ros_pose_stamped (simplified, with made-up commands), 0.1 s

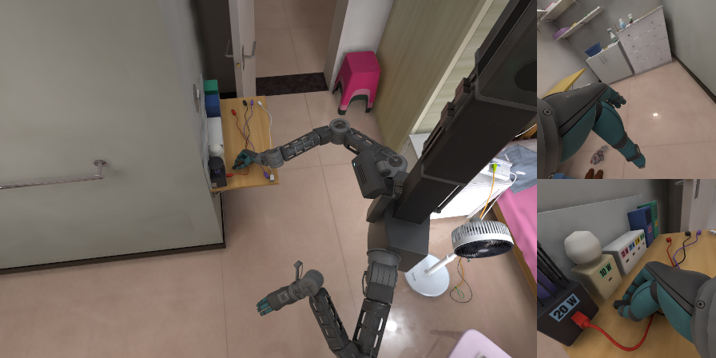R 753 -170 823, 58 46 -67, 61 -79 -1, 4, tips 15 33 124, 16 59 126, 6 44 66, -10 42 59. L 415 422 900, 17 -1 -99, -74 -66 -12, 96, tips 15 12 123, 21 -106 124, 4 -106 125, -13 -107 122. Base. Camera 371 719 2357, 12 -48 -87, -96 -27 1
right_pose: {position: {x: 0.7532, y: -0.1696, z: 0.8230}, orientation: {x: -0.865, y: -0.294, z: -0.383, w: 0.135}}
right_gripper: {position: 0.0035}
right_thumb: {thumb_x: 0.0151, thumb_y: 0.0329, thumb_z: 0.1243}
right_index: {index_x: 0.0160, index_y: 0.0588, index_z: 0.1256}
right_middle: {middle_x: 0.0065, middle_y: 0.0441, middle_z: 0.0662}
right_ring: {ring_x: -0.0099, ring_y: 0.0417, ring_z: 0.0587}
left_pose: {position: {x: 0.4148, y: 0.4218, z: 0.8995}, orientation: {x: -0.908, y: 0.409, z: -0.080, w: 0.029}}
left_gripper: {position: 0.0960}
left_thumb: {thumb_x: 0.0150, thumb_y: 0.0120, thumb_z: 0.1231}
left_index: {index_x: 0.0211, index_y: -0.1056, index_z: 0.1242}
left_middle: {middle_x: 0.0040, middle_y: -0.1062, middle_z: 0.1253}
left_ring: {ring_x: -0.0126, ring_y: -0.1069, ring_z: 0.1215}
base: {forward: 0.0000, left: 0.0000, turn_left: 0.000}

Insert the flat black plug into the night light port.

right_pose: {position: {x: 0.7370, y: -0.1811, z: 0.8411}, orientation: {x: -0.881, y: -0.236, z: -0.395, w: 0.110}}
right_gripper: {position: 0.0000}
right_thumb: {thumb_x: 0.0161, thumb_y: 0.0389, thumb_z: 0.1223}
right_index: {index_x: 0.0162, index_y: 0.0531, index_z: 0.1235}
right_middle: {middle_x: 0.0064, middle_y: 0.0440, middle_z: 0.0661}
right_ring: {ring_x: -0.0098, ring_y: 0.0422, ring_z: 0.0581}
left_pose: {position: {x: 0.4146, y: 0.4219, z: 0.8995}, orientation: {x: -0.908, y: 0.409, z: -0.080, w: 0.029}}
